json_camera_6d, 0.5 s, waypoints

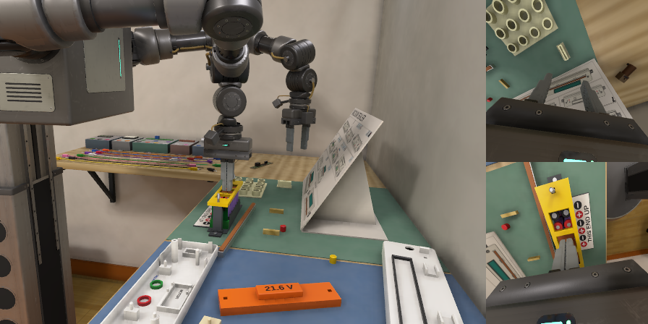R -39 59 851, -3 97 23, -98 -7 17, 0. L 174 -50 1101, -3 97 23, 78 -12 61, 55. Camera 337, 3 -97 -23
{"right": {"position": [-0.039, 0.059, 0.851], "rotation": [-0.184, 0.220, -0.958, -0.982, -0.072, 0.172], "gripper": 0.000}, "left": {"position": [0.174, -0.050, 1.101], "rotation": [-0.620, -0.199, 0.759, 0.784, -0.120, 0.609], "gripper": 0.055}}

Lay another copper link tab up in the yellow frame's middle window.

{"right": {"position": [-0.040, 0.059, 0.851], "rotation": [-0.184, 0.221, -0.958, -0.982, -0.072, 0.172], "gripper": 0.013}, "left": {"position": [0.174, -0.050, 1.101], "rotation": [-0.620, -0.199, 0.759, 0.784, -0.120, 0.609], "gripper": 0.055}}
